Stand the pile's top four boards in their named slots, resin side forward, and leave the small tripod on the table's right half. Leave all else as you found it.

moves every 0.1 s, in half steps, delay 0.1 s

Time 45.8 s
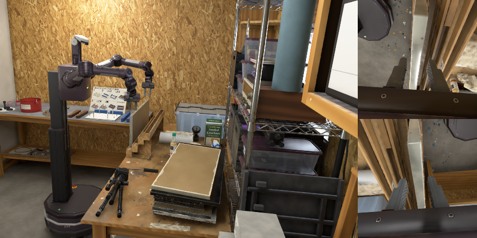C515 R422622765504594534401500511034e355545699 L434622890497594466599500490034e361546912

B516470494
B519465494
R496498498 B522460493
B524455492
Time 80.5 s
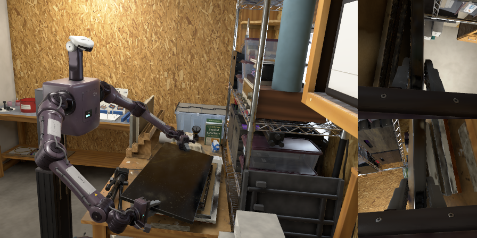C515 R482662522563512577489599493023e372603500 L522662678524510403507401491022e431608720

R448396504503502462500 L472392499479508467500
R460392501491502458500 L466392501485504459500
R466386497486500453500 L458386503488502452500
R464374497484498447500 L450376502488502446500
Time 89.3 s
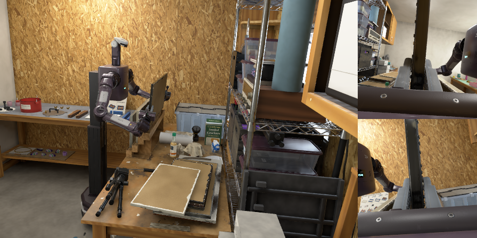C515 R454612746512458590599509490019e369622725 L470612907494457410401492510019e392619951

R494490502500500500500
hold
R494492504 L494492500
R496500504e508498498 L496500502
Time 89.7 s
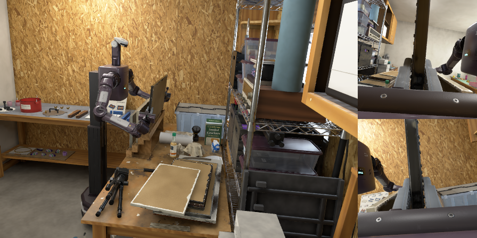C515 R454612746513458590599509490019e369621725 L470612907494457410401491511019e392619951

R498510506e508498498 L496512502
R498520504e508498498 L496522502
R496526504e506498500 L496526500e506508492
R494528502e506500500 L494526500e506500498
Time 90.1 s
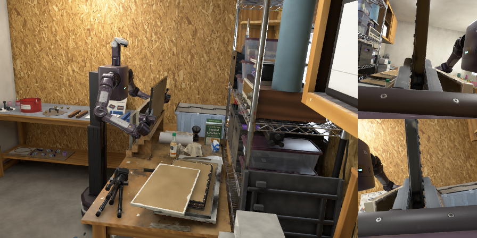C515 R455617747512458590599509490019e370622725 L470617907494457410401492510019e393622949

R492528502e506498498 L492526500e504498500
R492522502e506498498 L492524500e506500498
R494516502e508500498 L494518500e508500498
R494506502e508500498 L494506500e506498500
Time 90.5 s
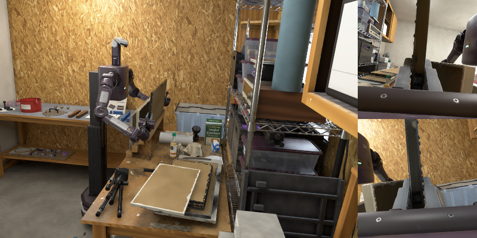C515 R454625747512458590599508490019e370622726 L470625907494457410401492510019e393623948

Re506498498 Le506498502
hold
hold
R496502498500500502528 L496502504502500502528e504496504
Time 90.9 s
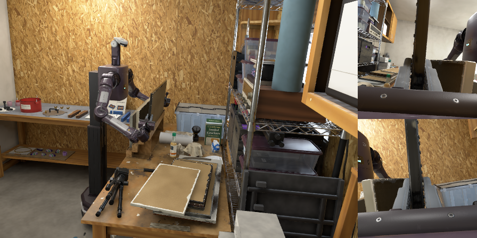C515 R454625747512458590599508490019e370622726 L470625907494457410401492510019e393623948

R496502496e502492492 L496502508e504492506
R494502494 L496502510e502492506
R496502492 L500502512e502494506
R500500494 L501504516e504496504
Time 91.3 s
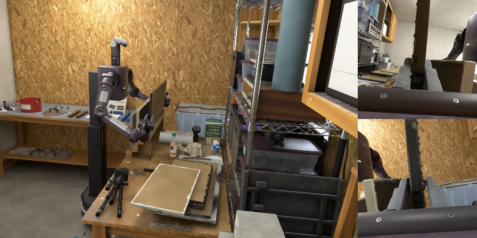C515 R454626745512458590599508490045e370621725 L470625907494457410401492510027e393622949

R500498486496500500500 L503502522502500500500e506496504
R497498462486498502500e509470474 L505498540512500498500e511474520
R498490440476500505540e508442456 L510492558524500501540e515446539
R524458431477516517540e498428452 L538458559526486513540
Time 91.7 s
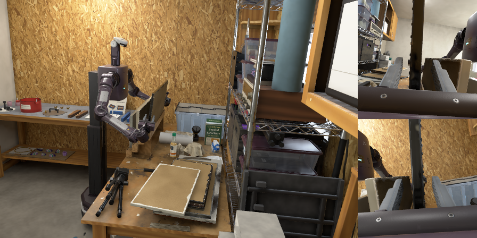C515 R454626739512465593599509490047e372615720 L472626915494463407401491510054e394616954

R558428436485532529540e490416452 L568426548521470525540
R589420467487538530540e500398452 L591416517517464525535
R610426498487536528540e514386456 L605420486517464521500
R618428508487538528535e505386468 L611424472517464521500
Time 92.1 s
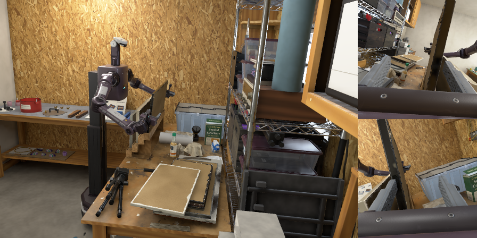C515 R470611729538482591591525467083e372593710 L488610922519479404404476487087e398593964

R616428508487540528500e499406480 L609424472515462523500
R606428514489540530500 L603422472515460525500
R600422516493540532500 L599422469513460526500
R591422517495538532500 L591424471511462530500
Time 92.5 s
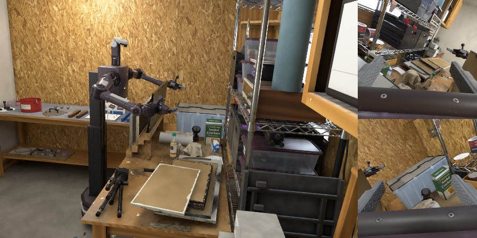C515 R495595731565500576570539441110e372579707 L513594916547496412417463457110e399577967

R585424521497536532500 L587428471509464532500
R579426523499534532500 L581430471507468534500
R573426523501532532500 L575430471505470536500e597538459
R559434520501526526500 L561438474505474532500e606526450
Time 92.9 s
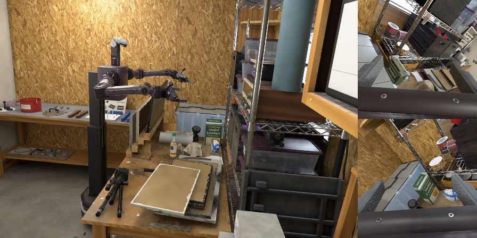C515 R514579735581518556541552425110e385580708 L533578910567515427443448436110e412583962

R529460515500514514500 L527464481503486520500
L500486492502496506500
hold
hold
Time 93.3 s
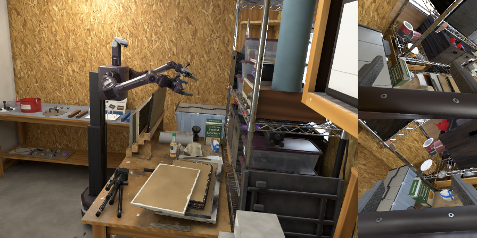C515 R521572737583526549528556422110e390579709 L539572907571525434456443430110e419584959

hold
hold
R504502502 L504502498
R504502502 L502502498
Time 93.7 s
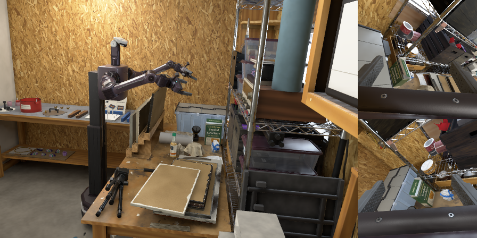C515 R521572737583526549528556422110e391579710 L539572907571525434456443431110e420584958

hold
L494500500
hold
hold
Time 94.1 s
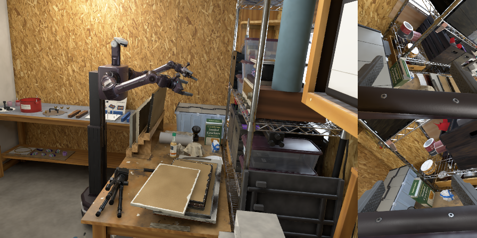C515 R521572737583526549528556422110e391579710 L540572907571525434456443431110e420584958

L498498500
B500498500
B500494500
B499489500
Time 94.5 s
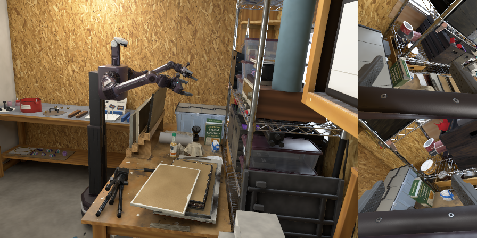C515 R521572737583526549528555422110e391580709 L540573907571525434456443431110e420584957

B499484500
B499480499
B499476499
B499472499
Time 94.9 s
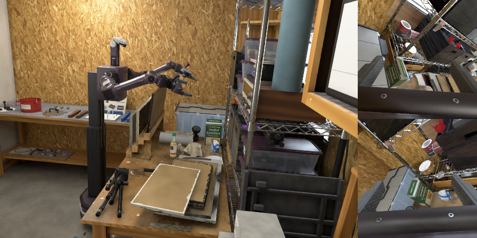C515 R520572729583526549528555422110e389579700 L538572899571525434455443431110e419584948

B499468499
B498464499
B498461499
B498458499
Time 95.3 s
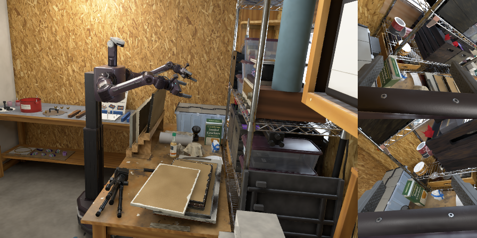C515 R517572714583526548528555422110e387580684 L537573884571525434455443431110e417584933

B498454499
B498450499
B498448499
B498446499
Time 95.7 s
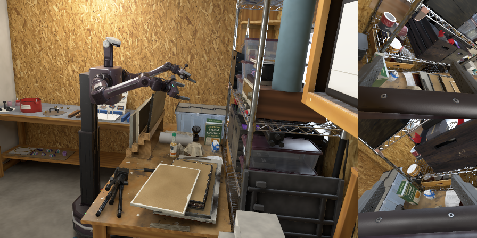C515 R513572693584526548528555422110e383580663 L533572862570525434455443431110e414584911

B498443498
B497441498
B497439498
B497438499
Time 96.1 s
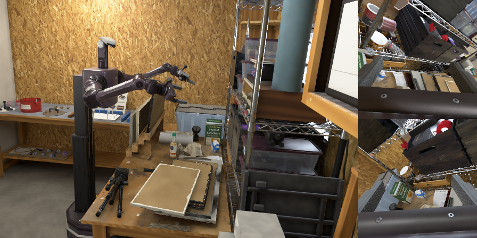C515 R509572666584526548527556421110e378580636 L529572836570525433455443431110e410584884

B497436499
B497435498
B497435498
B497435498
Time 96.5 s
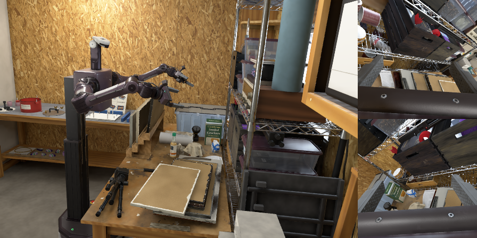C515 R503572637584526547527556421110e372580608 L525572806570525433454443431110e406584855

B497434498
B497434499
B497435499
B497436498
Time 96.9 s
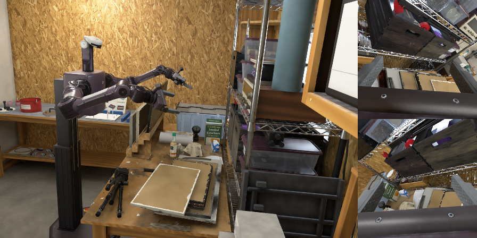C515 R498572607584526547527556421110e366580578 L520572776570525433454443432110e401584826

B497437498
B498438499
B498440499
B497442498
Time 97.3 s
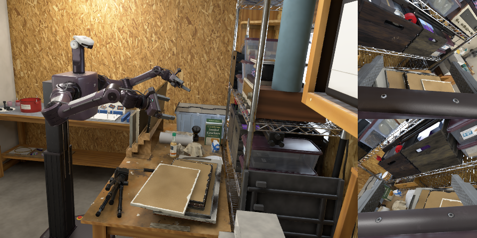C515 R492572578585526547526556421110e361579551 L515572747569525432454443432110e397584798

B497444498
B498447499
B498450499
B498452499
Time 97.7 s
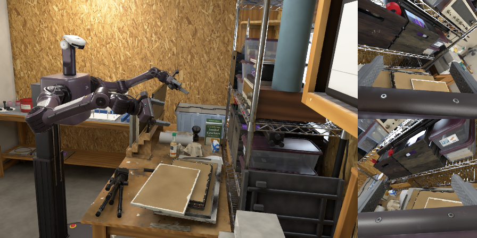C515 R487572553585526546526556421110e356579527 L511572722569525432453443432110e393584774

B498455499
B498459499
B498463499
B499467499
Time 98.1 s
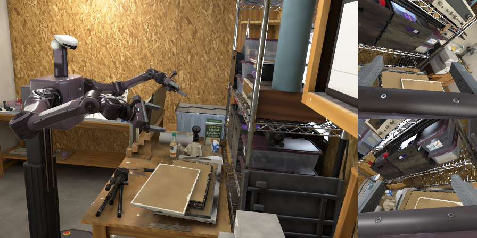C515 R483573533585526546526556421110e352580508 L508572702569525432453443432110e389584755

B499470499
B499474499
B499478500
B499483500
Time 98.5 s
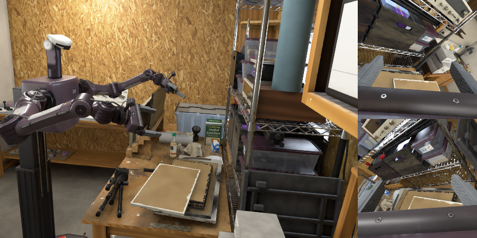C515 R481573520585526546526556421110e349580496 L505572689568525432453443432110e388584744

B499487499
B499491499
hold
hold
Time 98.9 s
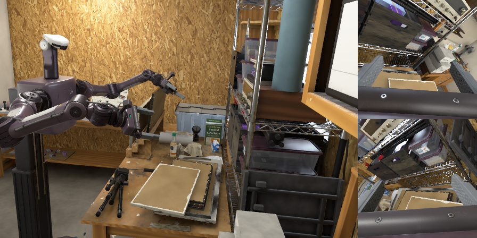C515 R479572514585526546525556421110e348579492 L504572683568525431453443432110e387584739

hold
hold
hold
hold
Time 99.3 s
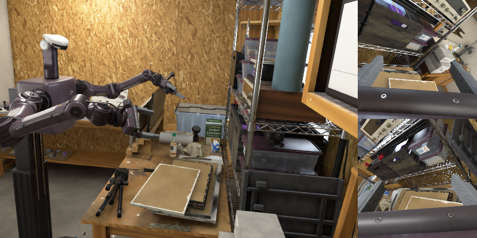C515 R480572516585526546525555421110e348580493 L504572684568525431453443432110e387584740

hold
hold
hold
R494506504502502500460 L496506498500496502460
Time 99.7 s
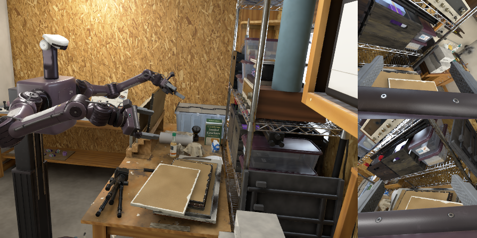C515 R479572515585526546525556421110e348579492 L504572684568525431453443432110e387584740

R481542515514510506460 L485538485500480514460
R469578529526518513460 L471572471501464526460
R461594535532522513460 L463588461499456532500
R459596535534522513467 L460596457495454532460
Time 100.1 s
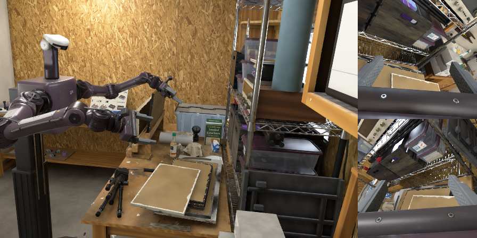C515 R475584520587526541514567427086e337581491 L501584679576535445475438425096e381586742

R461598535533522515500 L460602455489456528471
R465600537531522515500 L462604455485460525500
R465600537531522515500 L462602453481464521500
R463596537531522515500 L460602451479468519500
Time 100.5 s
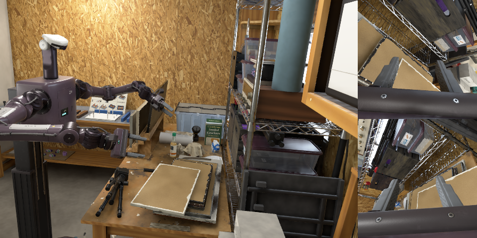C515 R467607527591527532494584446060e329579490 L492606669581548467513430430060e381592741

R461596537531522515500 L456600448475476515500
R461598537531522515500 L454596444470480513500
R461598537531522515500 L454598442466486511500
R463598537530522513500 L456596442464492509500
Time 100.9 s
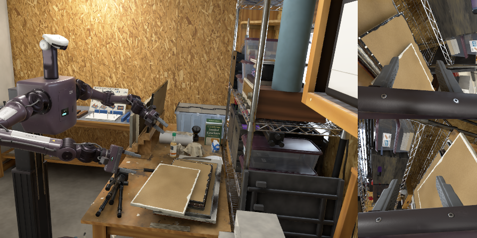C515 R459629535592532523476592471060e328583491 L483629656581551471533420451060e378602738

R463598539532522513500 L454596440460498509500
R463598537531522515500e514552512 L456594438456502508500
R469598533527520515500 L460592441456506506500
R479592527522516511500 L466590447462510505500
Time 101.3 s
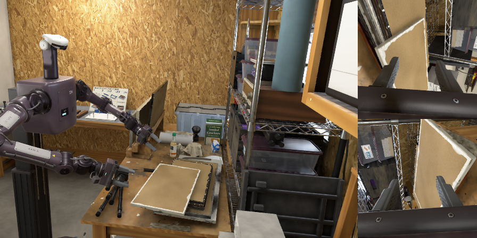C515 R451651543591537516462593498060e330595494 L473651642578546456540411478060e372613734

R494586514514510506500 L487586466476506503500
R508570502 L507574484490502502500
R508540498 L508542494
hold
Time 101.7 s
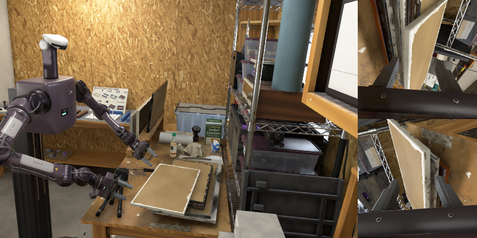C515 R451669546591540514459591509060e333605498 L472669636575540447542410491060e371622728

L498498504
hold
hold
hold
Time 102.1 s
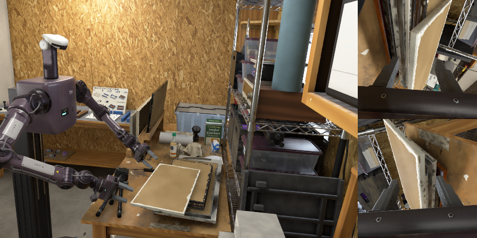C515 R450669546591540514459591509060e333605498 L472669636575540447541409491060e371621728

L500496502
R498496500
hold
R496496500
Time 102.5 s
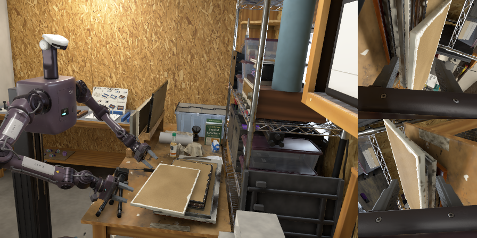C515 R451669545591540514459591509060e332605498 L472669636575540447541409491060e371621728

L498498502
L498498502
R512504504 L508504494
R536514509 L527514481
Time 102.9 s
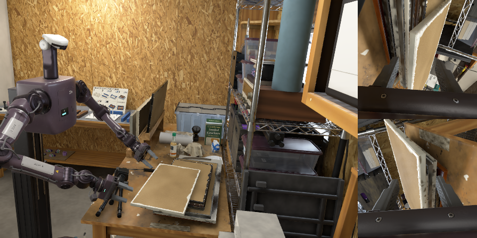C515 R451669545591540514459591509060e333606498 L472669636575540447541409490060e371622728

R552522512 L541522471
R556524512502502500500 L547524468
R540512509502502500473 L533512475500500498473
R514490504500500500500 L510492490
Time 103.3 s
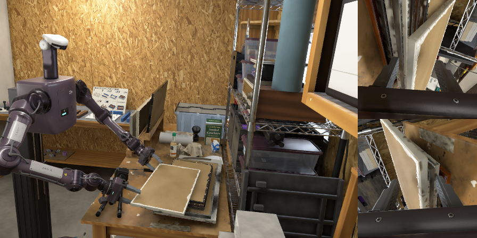C515 R462674548591540513459591510060e340614503 L482674630575540447541409491060e377627719

R498470502 L498470502
R496454500 L498454504
R504444498 L506438500e518480513
R512436498 L510434498500500500500e522478511
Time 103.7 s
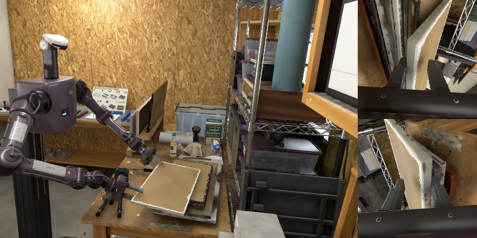C515 R463667548591540513459591510033e339610501 L482667629575539447541409490034e379624721

R518430497500500500467 L516430497500500500467
R522428495 L520426495
R528426495502500508500 L526424493502502508500
R532432495505498522500e540472493 L530430491505502524500
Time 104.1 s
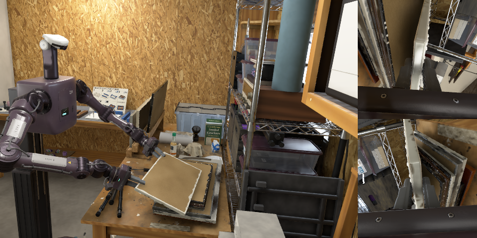C515 R468653547590541513458590510016e341605498 L487653628575541447542410490016e384620722

R538434491507498532500 L536432489509500532500
R540438489509500536500 L540438489509500534500
R544444490509500536500 L546442490509500536500
R548446488509500534500 L550444488509500536500
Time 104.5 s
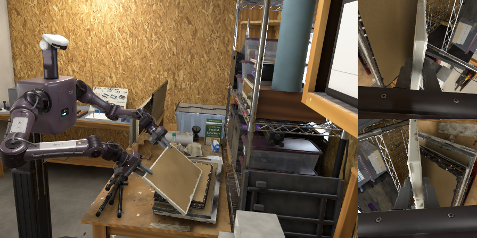C515 R477639545577561516437576515016e357600501 L496639626562561450563424485016e402612710

R550452488507500534500 L550452488509500534500
R549460486507500532500 L546458488507500530500e575408415
R542458489507500528500 L540458489507500526500e561396418
R532442493505500522500 L530440493507500522500e545390420
